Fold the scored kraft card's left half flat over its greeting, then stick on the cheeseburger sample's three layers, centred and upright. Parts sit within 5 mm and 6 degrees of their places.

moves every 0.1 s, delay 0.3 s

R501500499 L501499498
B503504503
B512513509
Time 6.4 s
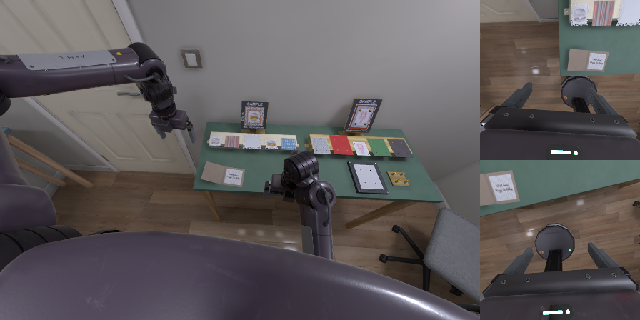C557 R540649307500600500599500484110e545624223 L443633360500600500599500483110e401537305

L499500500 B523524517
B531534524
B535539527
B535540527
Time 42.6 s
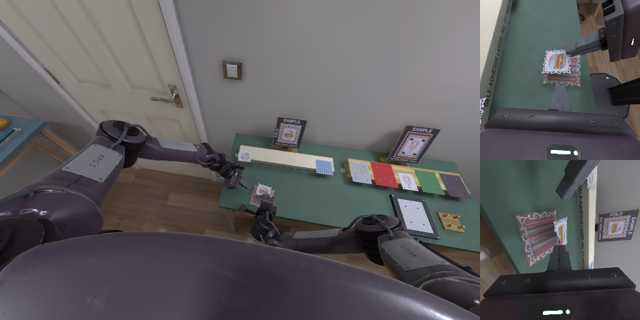C557 R534697326523561576517421559001e584610267 L512694337562576481471500404000e431582314

R500509495495500502500
hold
hold
hold
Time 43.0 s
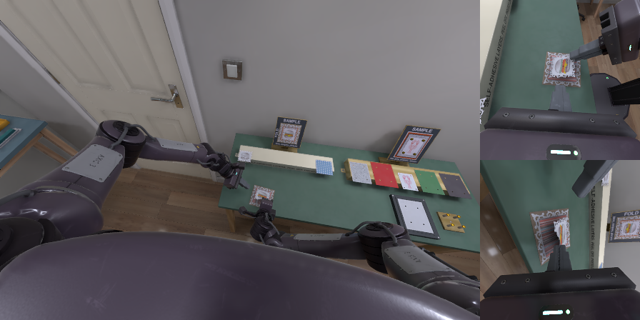C557 R533702323521568570520427565001e586612263 L512694337562576481471500404000e431582314

R500500499
hold
hold
L501499498
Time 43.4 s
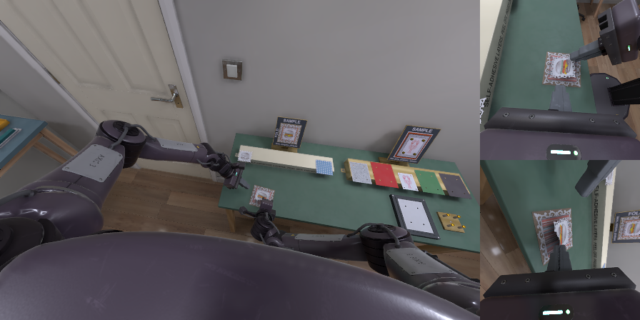C557 R533702323521569570520427566001e586612262 L512694337562576481471500404000e431582314

hold
L500499499
hold
L502500499
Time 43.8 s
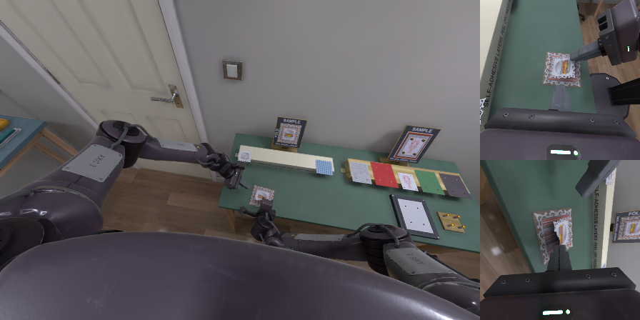C557 R533702323521569570520427566001e586612262 L512694336562576481471500404000e431582314

R500501499500499500500 L513504495
R500504499500499501500 L526509491
R501505499501499501500 L535514488
R501504498501498501500 L538517487
R501502498 L531517489
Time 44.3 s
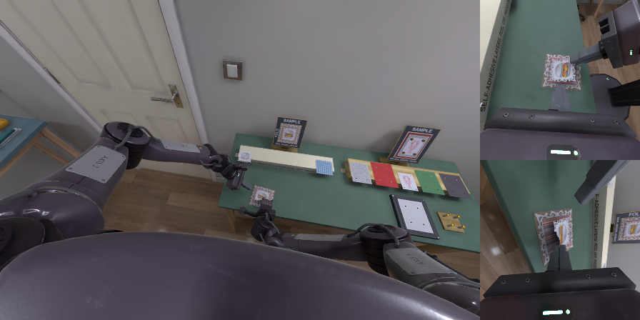C557 R533703323520569570520427566001e587612262 L518696335562576481471500404000e436585313

L521515493
L509513496
R499500500500500500510 L502510498
R498499500500500501509 L498508499
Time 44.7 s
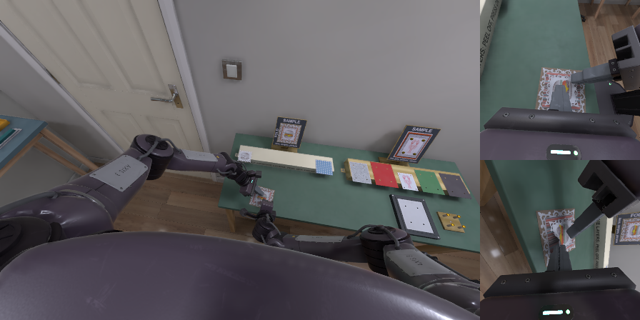C557 R533704323518568571519427566001e586612261 L531704331562576481471500404000e448593310

Re501499503
hold
hold
hold
